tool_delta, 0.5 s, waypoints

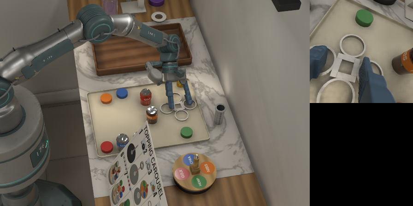R 113 1564 1319, 10 73 -68, -96 -10 -25, 60. Base. Camera 1589, 2 76 65, 100 -3 0

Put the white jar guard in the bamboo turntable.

R499500500500500500482 B500500500
